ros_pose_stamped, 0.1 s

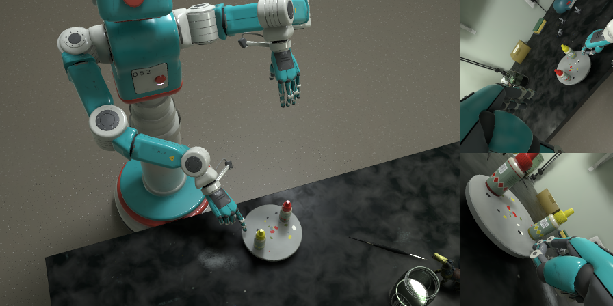R 514 86 28, 30 11 -95, 89 32 31, 0, tips 22 52 62, 17 66 82, 4 26 42, -6 25 39, -14 24 36. L 352 236 247, 0 0 -100, -100 0 0, 63, tips 10 8 81, 14 -69 82, 3 -70 83, -8 -70 80, -19 -69 68. Camera 977 -86 1058, -52 18 -84, 31 95 2
right_pose: {position: {x: 0.5140, y: 0.0861, z: 0.0280}, orientation: {x: 0.567, y: 0.808, z: 0.130, w: 0.092}}
right_gripper: {position: 0.0000}
right_thumb: {thumb_x: 0.0215, thumb_y: 0.0516, thumb_z: 0.0624}
right_index: {index_x: 0.0175, index_y: 0.0657, index_z: 0.0824}
right_middle: {middle_x: 0.0036, middle_y: 0.0263, middle_z: 0.0424}
right_ring: {ring_x: -0.0063, ring_y: 0.0250, ring_z: 0.0390}
right_little: {little_x: -0.0143, little_y: 0.0242, little_z: 0.0363}
left_pose: {position: {x: 0.3519, y: 0.2359, z: 0.2466}, orientation: {x: 0.707, y: -0.707, z: 0.000, w: 0.001}}
left_gripper: {position: 0.0634}
left_thumb: {thumb_x: 0.0099, thumb_y: 0.0076, thumb_z: 0.0813}
left_index: {index_x: 0.0139, index_y: -0.0694, index_z: 0.0821}
left_middle: {middle_x: 0.0027, middle_y: -0.0698, middle_z: 0.0827}
left_ring: {ring_x: -0.0083, ring_y: -0.0703, ring_z: 0.0802}
left_little: {little_x: -0.0186, little_y: -0.0686, little_z: 0.0676}

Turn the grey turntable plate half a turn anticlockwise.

right_pose: {position: {x: 0.4870, y: 0.0768, z: 0.0521}, orientation: {x: 0.567, y: 0.808, z: 0.129, w: 0.092}}
right_thumb: {thumb_x: 0.0222, thumb_y: 0.0512, thumb_z: 0.0623}
right_index: {index_x: 0.0185, index_y: 0.0707, index_z: 0.0814}
right_middle: {middle_x: 0.0035, middle_y: 0.0263, middle_z: 0.0423}
right_little: {little_x: -0.0142, little_y: 0.0242, little_z: 0.0362}
left_pose: {position: {x: 0.3517, y: 0.2359, z: 0.2467}, orientation: {x: 0.707, y: -0.707, z: 0.000, w: 0.001}}
